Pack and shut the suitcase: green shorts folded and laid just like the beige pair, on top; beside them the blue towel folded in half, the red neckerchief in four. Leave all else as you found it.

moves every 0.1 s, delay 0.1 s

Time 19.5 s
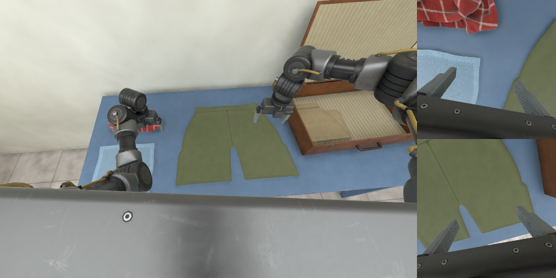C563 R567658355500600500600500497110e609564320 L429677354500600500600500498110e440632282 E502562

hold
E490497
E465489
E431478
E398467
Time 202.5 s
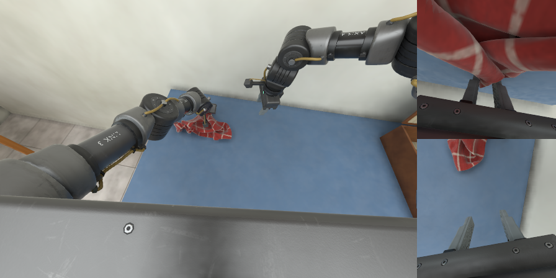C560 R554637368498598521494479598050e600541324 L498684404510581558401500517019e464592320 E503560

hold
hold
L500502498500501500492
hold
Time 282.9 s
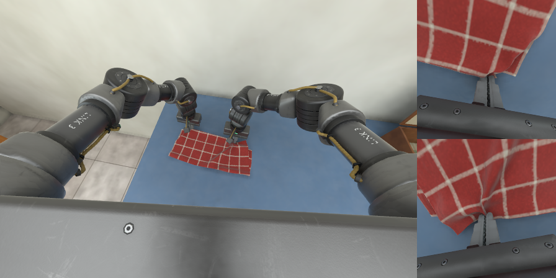C560 R532688354500600500403500524002e571584323 L477688374502599510403500524002e445580329 E503560

R499491500 L499491499
R498486498 L499486498
R498483497501499500500 L498483496
R499482496502499499500 L497482495
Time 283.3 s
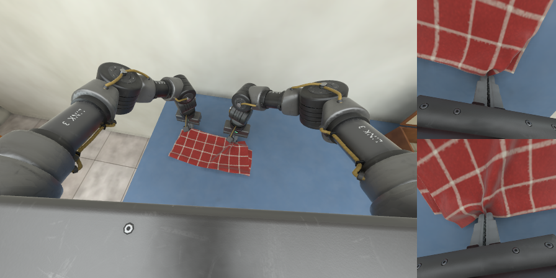C560 R531683353500600501403500524002e574582323 L477683372503599510403500524002e440576331 E503560

R498482497503500499500 L497481495501500499500
R497482496505500499500 L497482494502500499500
R497483494506500498500 L496482493503500499500
R496483492506500498500 L496482492
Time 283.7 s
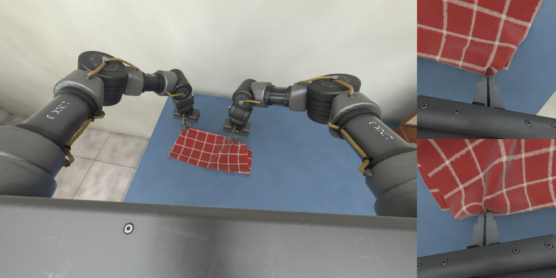C560 R530676352502600507403500523002e578578324 L476675370504599513403500524002e433570332 E503560

R495483491506500498500 L496482491502500499500
R495483491506500499500 L496483491502500499500
R496485491504500499500 L494485491502500500500
R495485491503500499500 L494485490
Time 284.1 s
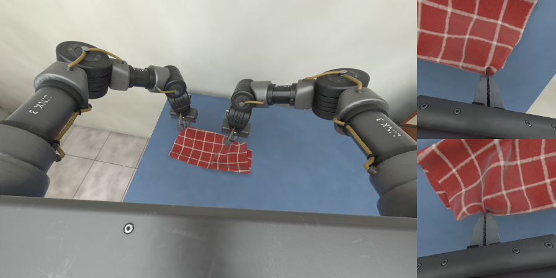C560 R528669348503599515403500524002e579574325 L474668367504599516403500524002e425565333 E503560

R495486489 L495485489
R494486488e496486504 L495485489
R494487488e492480506 L495486487500500500500
R494487488e491479506 L494487486
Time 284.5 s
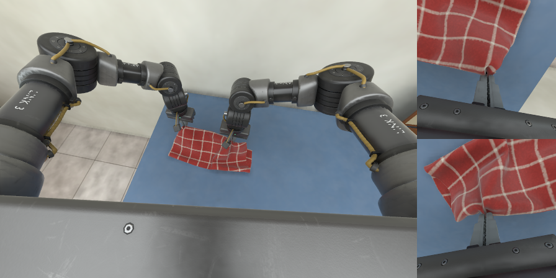C560 R526664344504599517403500524002e578572326 L472663362504599516403500524002e422562333 E503560

R494488486e491481505 L493487486
R494488486e492483504 L494488486
R494490487e493487503 L495489487
R495492488500500500500e492490502 L495491489
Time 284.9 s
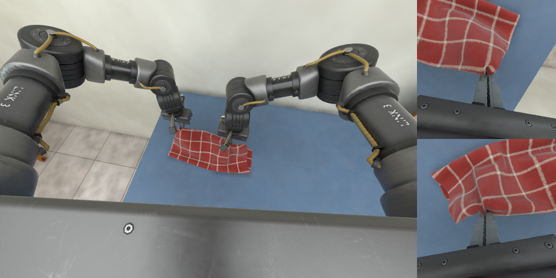C560 R524659339504598517403500524002e575563328 L470658357504598517403500524002e417557332 E503560

R496494491e493490502 L496493491
R497495494e494489502 L497495493
hold
hold
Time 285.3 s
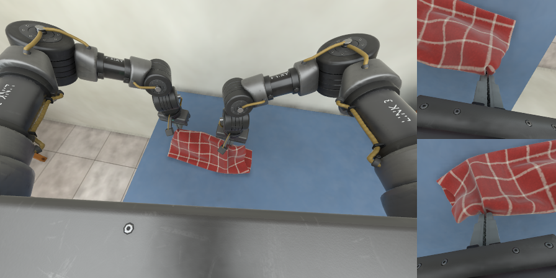C560 R523656335504598517403500524002e572558329 L468655353504598517403500524002e414555332 E503560

L500500500
hold
R500500499
hold
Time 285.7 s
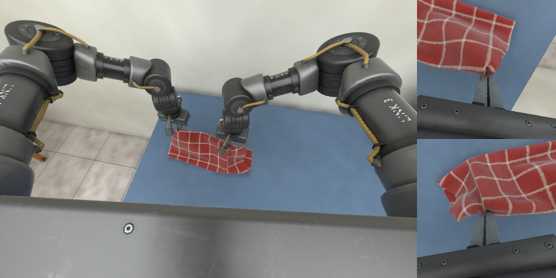C560 R522656335504599517403500524002e572558329 L468655353504599517403500524002e413555332 E503560

hold
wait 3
B499500500
B492500500
B478500500
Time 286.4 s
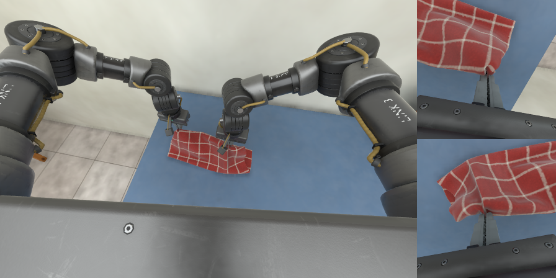C560 R522656335504599517403500524002e572559328 L468655353504599517403500524002e413555331 E503560

B462500500
B450500500
R500496493 B442500500
B440500500
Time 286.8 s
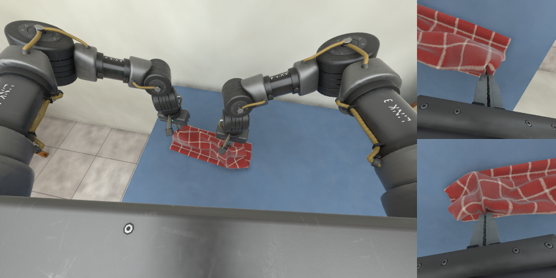C561 R522657334504599516403500524002e572558326 L468656352504599516403500524002e413555329 E503560

B443500500
B452500500
B465500500
B482500499
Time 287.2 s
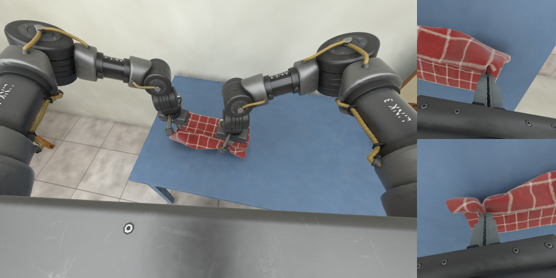C560 R523656336504598517403500524002e572559331 L468655354504598517403500524002e413555333 E503560

hold
hold
hold
hold
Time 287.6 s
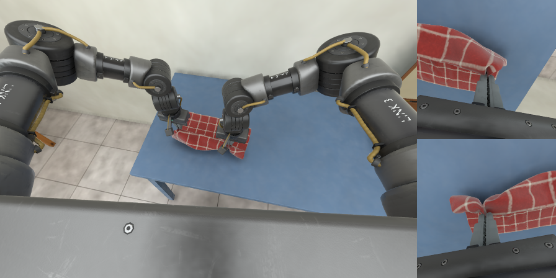C560 R523656335504599517403500524002e572558329 L468655353504599517403500524002e413555332 E503560

hold
hold
hold
hold
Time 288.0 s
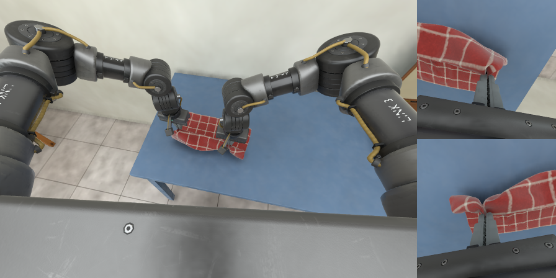C560 R523656336504598517403500524002e572559330 L468655354504598517403500524002e414555332 E503560

hold
hold
hold
hold
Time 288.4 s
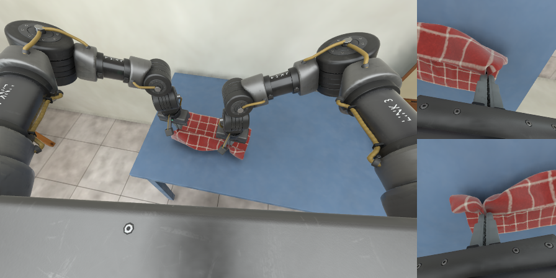C560 R523656335504599517403500524002e572558329 L468655353504599517403500524002e413555332 E503560

hold
hold
R499501499 L499501498
R498502497 L497502496
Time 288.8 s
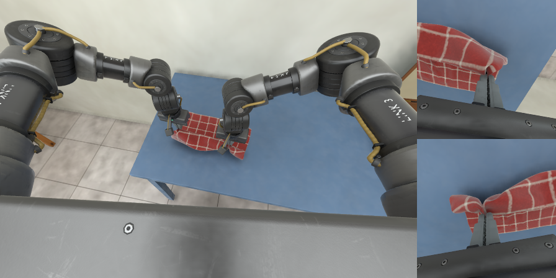C560 R523656335504599517403500524002e572559329 L468655353504599517403500524002e413555332 E503560

R496504495500501500500 L495504493501501500500
R495506493 L494506491
R494507492499502500500 L493508490502502499500
R494508492 L492509489502502499500
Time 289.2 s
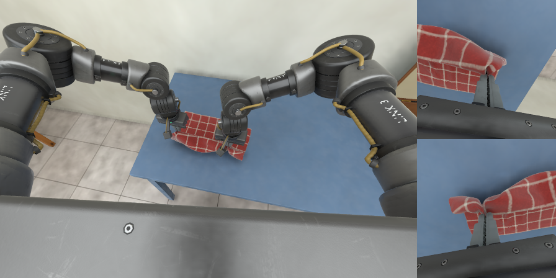C560 R521658334504598517403500525002e570560329 L466657351504598518403500525002e411556331 E503560

R493509491499502500500 L491509488502502499500
R493509491 L492508488
R493509491499502501500 L492509488502501500500
R494509491 L492509488502502500500
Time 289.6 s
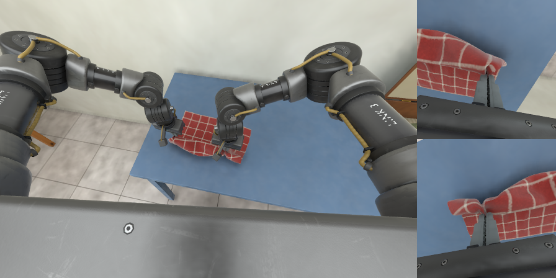C560 R518661330505599515404500527002e567563329 L463660346506598520404501527002e407559329 E503560

R494509491 L492510488502502499500
R493509491500501500500 L492509489502502499500
R493509491499502500500 L491510488
R493509491499502500500 L492510488502502500500
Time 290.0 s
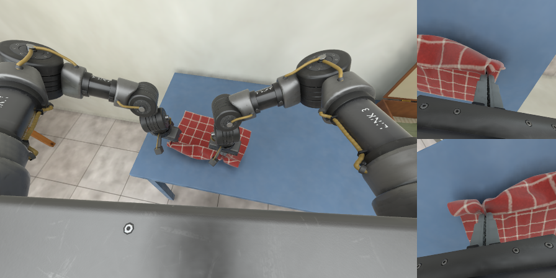C560 R516665326504599514404500529002e564567328 L460664342507597523404500529002e402563327 E503560

R494510491 L493510488
R494510491500501500500 L493510488501501500500
R494509492 L492510489
R494510492 L492510489
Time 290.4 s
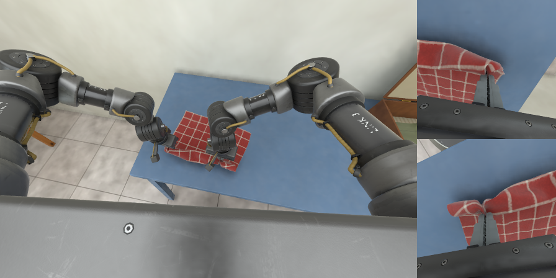C560 R513669323504599514405500531002e561571327 L457668337508597524405500531002e399567325 E503560

R494510491 L492511488
R494510491 L493511488
R494510491 L493511488
R494511491 L492511489e493507495
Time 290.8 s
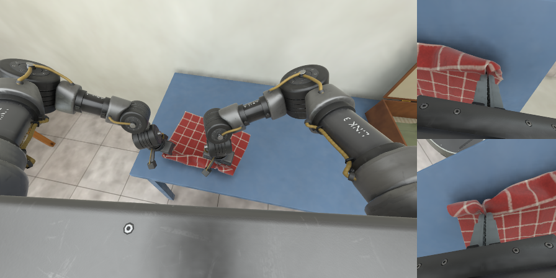C560 R511673319505599514405500531002e558575326 L454673332508597524405500531002e396570323 E503560

R494511492 L493511489e493507495
R494511492 L493511488e493508494
R495511492 L493511488e493509493
R495510491 L493511489e493509493
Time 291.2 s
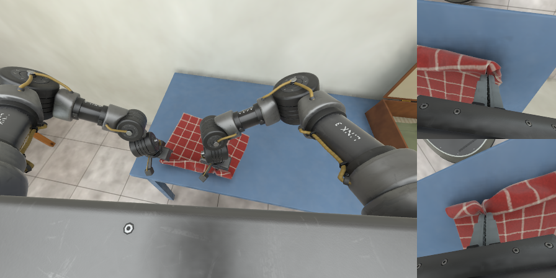C560 R508679316505599514405500531002e554580323 L450678327508597524405500531002e393575320 E503560

R495511491 L494512489e493510493
R495511492 L494511489e493510493
R495510493 L494511489e493512491
R496508493 L495509491e491511490
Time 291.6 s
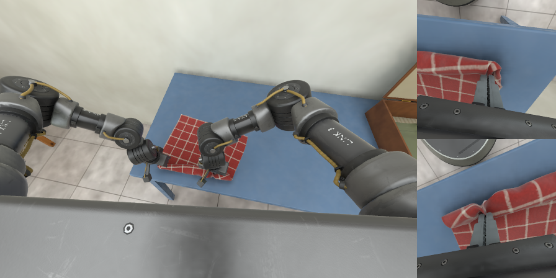C560 R506682313505599514405500531002e552583322 L448682323508597525405500531002e391578318 E503560

R497506495 L497506493e491510490
R498505497 L498504495e494509492
hold
R500501499 L499501499
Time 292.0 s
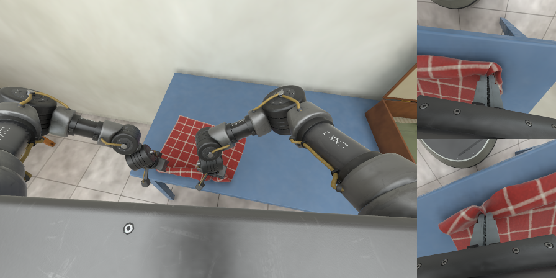C560 R505686311505599514405500531002e551586321 L447685320508597525405500531002e387583314 E503560

L500500500
hold
hold
R501500500500500500510 L499501500500500500510
R502501499500500500516 L499501500500500500515
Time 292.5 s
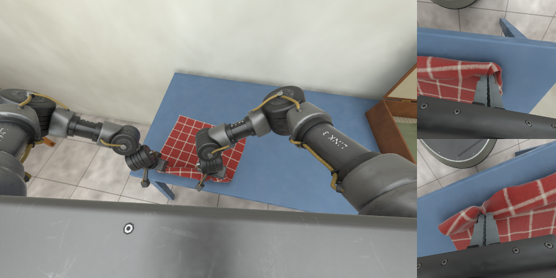C560 R505686310505599514405500531002e551586321 L446685320508597525405500531002e387582313 E503560

R502501499 L497502499
R503501498500500501515 L497501498500500499509
R504501497 L495501497
R505501496499500500511 L494500497500500500508
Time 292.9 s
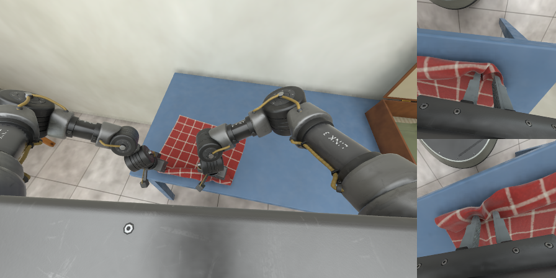C560 R506686310504599513405500531029e551586321 L445686319508597525405500531026e386583312 E503560

R505500495 L493500497
R505500495500500500511 L493500497500500500508
R505500496 L493500497
R505500497500500500507 L494500497500500500506
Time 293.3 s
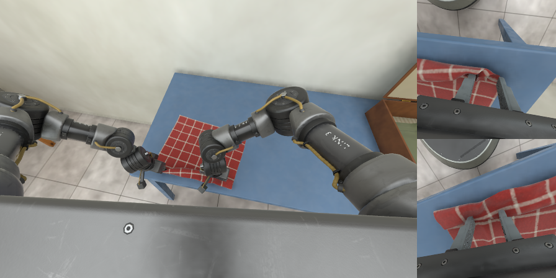C560 R508686308504599513405500531051e553587321 L443686318508597525405500531042e383582311 E503560

R504499498 L496500497
R503499498 L498499497
R502499499 L498499498
R502498500500500500505 L498498498500500500505
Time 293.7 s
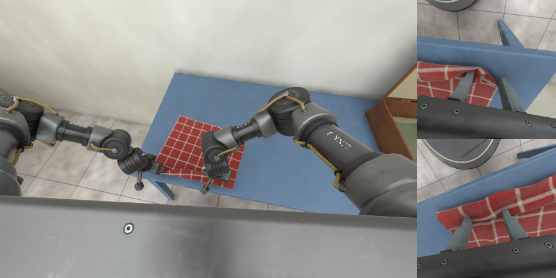C560 R509686307504599513405500531058e555587321 L441686317508597524405500531048e381582309 E503560

R502497500 L499497498
R502497499500500500503 L499496498500500500503
R501496499 L499496499
R501495500500500500503 L499495499500500500503
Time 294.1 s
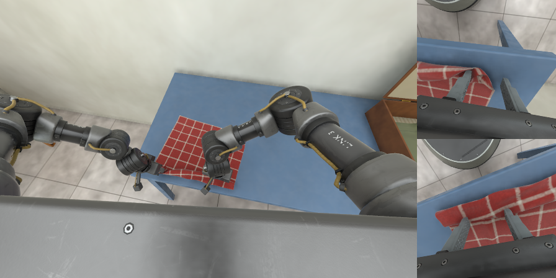C560 R510685307504599513405500531066e555586321 L440685316508597524405500531056e380581309 E503560

R501494500 L499494498
R502493499500500500503 L499494498
R501493499 L499493498
R501492500 L500492499500500500505
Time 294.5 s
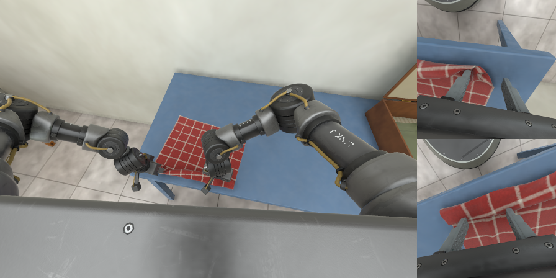C560 R511683307504599513405500531072e556585322 L440683315508597524405500531059e379580309 E503560

R501492500 L500491499
R501491500500500500505 L500491499500500500503
R501491500 L500491499
R501490500e498489504 L499491499
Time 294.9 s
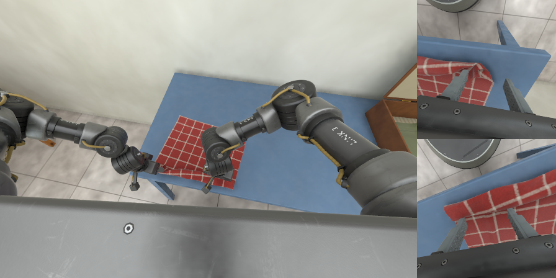C560 R511679307504599513405500531077e556583323 L440679315508597525405500531067e379578309 E503560

R500490500e497490503 L500491499
R500491500500500500503 L500492500500500500503
R500494500 L500494500
R501496500 L500496500
